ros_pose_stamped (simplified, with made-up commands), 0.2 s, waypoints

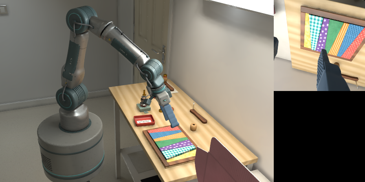R 244 -465 190, 26 -24 -94, 51 86 -8, 79. Base. Camera -595 -1108 844, 63 64 -45, 72 -70 1
pose: {position: {x: 0.2437, y: -0.4652, z: 0.1899}, orientation: {x: 0.252, y: 0.951, z: -0.082, w: 0.158}}
gripper: {position: 0.0790}
base: {forward: 0.0000, left: 0.0000, turn_left: 0.000}

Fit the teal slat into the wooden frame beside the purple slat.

finished: true
